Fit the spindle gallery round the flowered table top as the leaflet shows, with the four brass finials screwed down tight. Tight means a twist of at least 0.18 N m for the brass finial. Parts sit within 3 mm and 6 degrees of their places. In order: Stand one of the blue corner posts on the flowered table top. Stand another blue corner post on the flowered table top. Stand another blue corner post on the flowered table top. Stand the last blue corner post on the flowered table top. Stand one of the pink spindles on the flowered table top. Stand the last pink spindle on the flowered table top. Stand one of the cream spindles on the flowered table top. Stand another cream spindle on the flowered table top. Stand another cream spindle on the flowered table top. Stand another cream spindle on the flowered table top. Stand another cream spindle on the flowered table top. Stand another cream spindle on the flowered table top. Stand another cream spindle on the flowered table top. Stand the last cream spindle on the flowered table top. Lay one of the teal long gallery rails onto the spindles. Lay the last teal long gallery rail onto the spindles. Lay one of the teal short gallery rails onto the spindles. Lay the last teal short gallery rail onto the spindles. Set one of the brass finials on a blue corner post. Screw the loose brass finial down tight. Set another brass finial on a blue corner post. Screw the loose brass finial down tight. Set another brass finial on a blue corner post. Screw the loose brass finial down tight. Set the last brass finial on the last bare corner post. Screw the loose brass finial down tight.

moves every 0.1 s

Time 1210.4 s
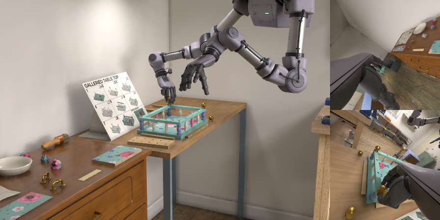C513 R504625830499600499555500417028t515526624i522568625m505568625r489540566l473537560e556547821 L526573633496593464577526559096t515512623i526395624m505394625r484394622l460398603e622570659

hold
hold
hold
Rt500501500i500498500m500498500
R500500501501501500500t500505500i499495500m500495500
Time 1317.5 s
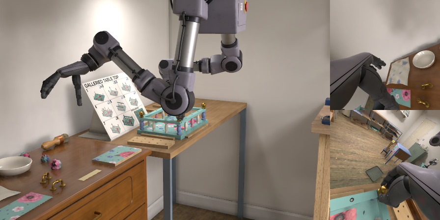C513 R515625739500600500536500407020t515529624i522564625m505563625r489540564l473538558e573558731 L413573599479593471596526513096t515512623i526395624m505394625r484394622l460398603e509570574

R500499500500507500500m500493497r500500497l500500497
R500499500500515500500r500500497
R500500500500531500500t502515496l500500498
R500500500500546500500r500500497l500500498
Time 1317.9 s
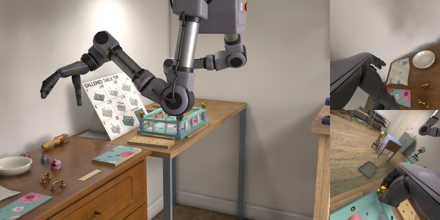C513 R515625739501600500505500400019t514529624i522563625m505563625r489541560l473538555e579553735 L413573599479593472596526513096t515512623i526395624m505394625r484394622l460398603e509570574

R500500500500553501500
R500500500500554501500r500501497l500501498
R500500500500556501500
R499500500500556501500t503514496r500501498l500501498
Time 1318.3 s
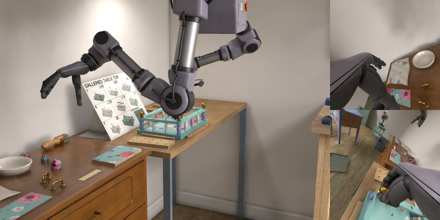C513 R515625738501600500434501424019t514530624i522563626m505564625r488541557l473539553e594538743 L413573599479594472596526513096t515512623i526395624m505394625r484394622l460398603e509570574

R499500500501555501500
R499500500501553501500
R499500500501552501500r500501499l500501499
R499500500501553501500
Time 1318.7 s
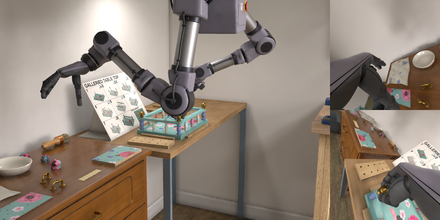C513 R514625738501600499402501480019t515530624i522563626m505563625r488542556l472539552e607538730 L413573599479594472596526513096t515512623i526395624m505394625r484394622l460398603e508570574

R499500500501554501500
R499500500502555501500
R499500500502555500500
R499500500502557500500
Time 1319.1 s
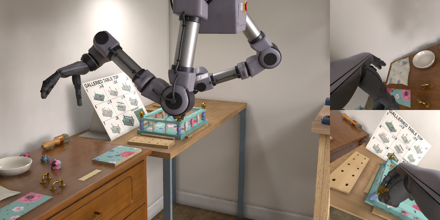C513 R514625738500600499415501553019t515529624i522563626m505563625r488543556l472540551e608550701 L413573599479593471596526513096t515512623i526395624m505394625r484394622l460398603e509570574

R499500501501556500500
R499500501501555499500
R499500501501556499500
R499500501501556499500
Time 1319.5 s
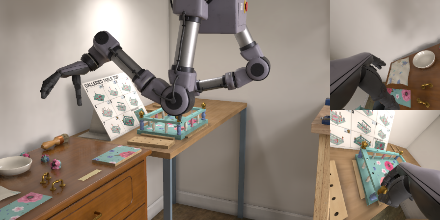C513 R514625739499600499487501599019t515529624i522563625m505563625r488543556l472540551e593560681 L413573599479593471596526513096t515512623i526395624m505394625r484394622l460398603e509570574

R500500501501556499500
R500500501500556499500
R500500501500556498500
R500500501500554498500
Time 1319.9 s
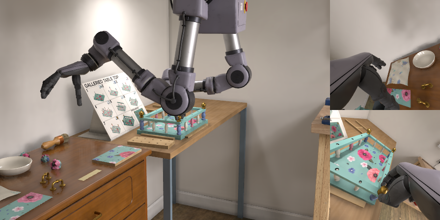C513 R514625739499600500560501580019t514529624i522563625m505563625r488543556l472540551e574568680 L413573599479593471596526513096t515512623i526395624m505394625r484394622l460398603e509570574

R500499500500544498500
R500499500500531498500
R500499500500517498500
hold
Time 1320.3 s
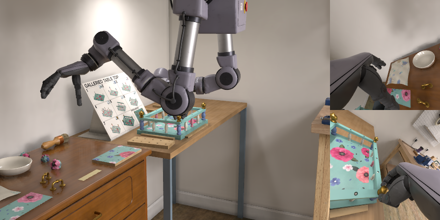C513 R514625739500600501586500551019t514529624i522563625m505563625r488543556l472540551e563570686 L413573599479593471596526513096t515512623i526395624m505394625r484394622l460398603e509570574

hold
R500500500499499500500t503513497m500495499
Rt501505499i500497499m500498499
R500500500500499500500t500499500i500501500m500500499
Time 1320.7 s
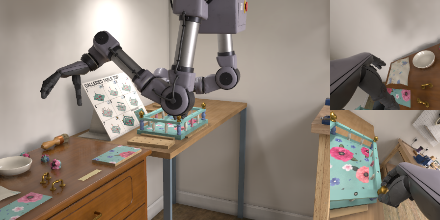C513 R514625739500600500586500552020t514528625i522563625m505564625r488543556l472540551e563570687 L413573599479593471596526513096t515512623i526395624m505394625r484394622l460398603e509570574

R500500500500499500500m500501500
R500500500500497500500t500499500i500501500m500501500
R500500500500494500500i500501500m500501500
R500500499500485500500t500498500i500502500m500502500
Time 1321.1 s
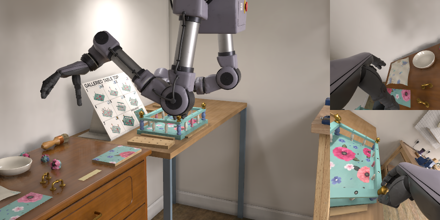C513 R514625739500600500582500557024t514527625i522565626m505565625r488543556l472540551e564570686 L413573599479593471596526513096t515512623i526395624m505394625r484394622l460398603e509570574

R500500500500475500500t500497500i500503500m500503500
R500500500500462500500
R500500500500453500500t500499500i500502500r500499503l500499503
R500500499500447501500t501501500r500499505l500499504
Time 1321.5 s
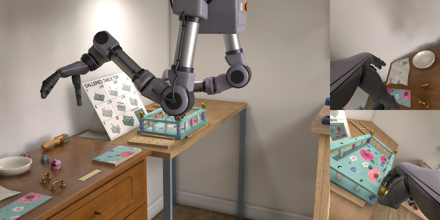C513 R514625739501600499548500588029t514524625i522568626m505568625r488542556l472539552e574568680 L413573599479593471596526513096t515512623i526395624m505394625r484394622l460398603e509570574

R501500499500446501500r500499505l500499505
R501499499501446501500r500499506l500499504
R500499499501447501500r500499505l500499504
R500500500500446501500r500499504
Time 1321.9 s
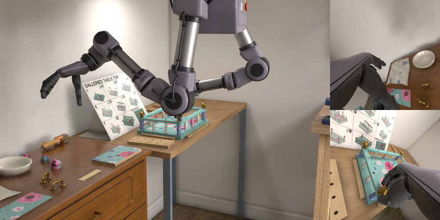C513 R514625738501600500476500597028t515525625i522568626m505568625r489541564l473538558e592561680 L413573599479593471596526513096t515512623i526395624m505394625r484394622l460398603e509570574

R501500500499446501500
R501499500499447501500
R501499500499447501500
R500499500499446501500
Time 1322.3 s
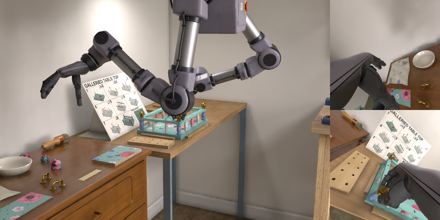C513 R514625738501600500411501546028t515525625i522568626m505568625r489540566l473538559e607551699 L413573599479593471596526513096t515512623i526395624m505394625r484394622l460398603e509570574

R500499501499447501500
R500500500499446501500
R501499501499448501500
R501499501499447500500
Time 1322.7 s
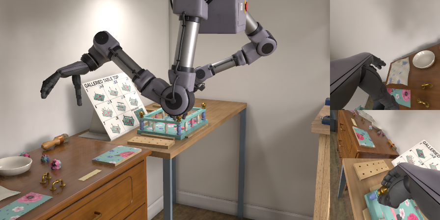C513 R515625738500600501404500474028t515525625i522568626m505568625r489540566l473538559e608539727 L413573599479593471596526513096t515512623i526395624m505394625r484394622l460398603e509570574

R500499501499446499500
R499499501499446499500
R499499499498446500500
R500498500498446500500
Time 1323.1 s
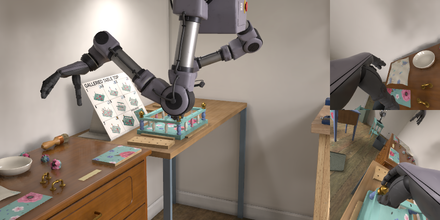C513 R515625738499600501448501415028t515525625i522568626m505568625r489540566l473538559e596537743 L413573599479593471596526513096t515512623i526395624m505394625r484394622l460398603e509570574

R500498500498445499500
R500499500499447498500
R499500500499449498500
R499499501500458499500
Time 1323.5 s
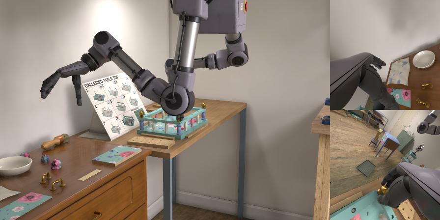C513 R515625739499600500518500402028t515525625i522568626m505568625r489540566l473538559e581552736 L413573599479593471596526513096t515512623i526395624m505394625r484394622l460398603e509570574

R499499500500469499500
R501499500500484498500
R500500500500493498500
hold
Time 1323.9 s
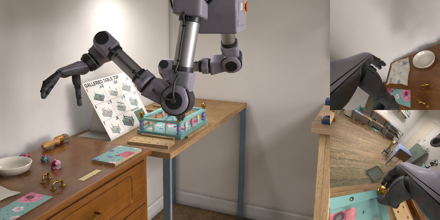C513 R514625739500600500538500408028t515525625i522568626m505568625r489540566l473538559e573558730 L413573599479593471596526513096t515512623i526395624m505394625r484394622l460398603e509570574

hold
Rt500503500i500497500m500499500
R501500500500501500500t500506500i499494500m500495500
Ri499494500
R501500500500501500500t500501500i499494500m500495500
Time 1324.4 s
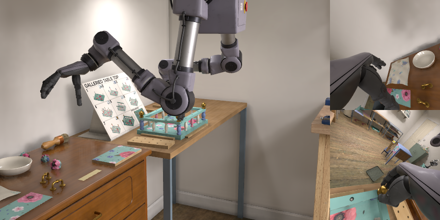C513 R514625739500600500537500407022t515528625i522565626m505565625r489540566l473538559e573558730 L413573599479593471596526513096t515512623i526395624m505394625r484394622l460398603e509570574

R500500500500501500500t500502499i500497499m500499500
Rt501508498i500496498m500498499
R500500501500501500500t501514496i500494498m500496498r500500497l500500498
R500500500500503500500t502517495i499492497m500494497
